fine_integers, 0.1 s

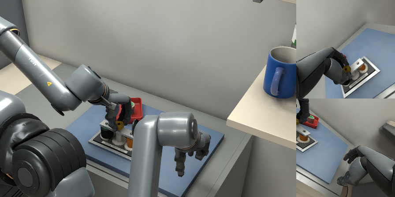R 433 -338 117, 1 0 -100, 100 -6 1, 60, tips 17 9 124, 27 85 125, 6 85 125, -13 40 66. L 495 -95 104, 0 0 -100, -99 14 0, 20, tips 18 -29 123, 25 -66 124, 6 -66 124, -13 -40 64. Camera -315 -601 885, 72 37 -59, 46 -89 1
43304,-33797,11677,22843,21478,127,5963,1676,859,12373,2700,8469,12490,560,8475,12475,-1309,4000,6650,49474,-9530,10412,20575,-23713,-23,2042,1838,-2935,12277,2528,-6616,12374,560,-6639,12357,-1317,-4032,6389

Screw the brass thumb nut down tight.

43349,-33756,11689,22839,21473,110,5980,1684,825,12372,2741,8486,12492,560,8494,12477,-1335,4065,6576,49618,-9258,10498,13834,-28116,58,542,1838,-4335,11877,2426,-5805,12313,560,-5829,12181,-1317,-4032,6089
